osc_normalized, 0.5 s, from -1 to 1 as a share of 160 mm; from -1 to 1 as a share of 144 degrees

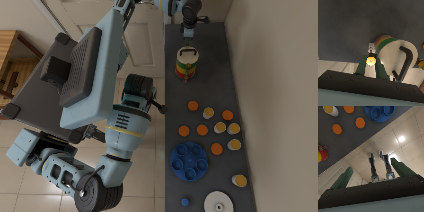R 361 57 294, 0 0 -100, 0 -100 0, 110. L 385 541 182, 0 0 -100, 23 -97 0, 24. Base. Camera 523 -122 943, -18 30 -94, 93 37 -6

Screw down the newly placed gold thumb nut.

[0.000, 0.000, 0.000, 0.000, 0.000, 0.000, -1.00, 0.001, -0.004, -0.001, 0.000, 0.000, -0.420, 0.99, 0.000, 0.000, 0.000]
